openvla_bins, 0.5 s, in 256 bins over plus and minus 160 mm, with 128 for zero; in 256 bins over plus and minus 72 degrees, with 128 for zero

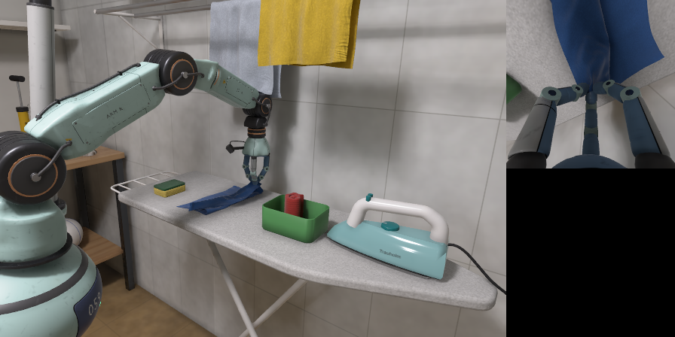R 9 39 1204, -1 96 28, 21 -27 94, 1, tips 0 -11 145, 11 6 144, 0 1 144. Camera 1329, 1 -96 -29

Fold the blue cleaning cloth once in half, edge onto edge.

105 136 171 129 83 114 49 128 128 128 128 128 128 128 128 128
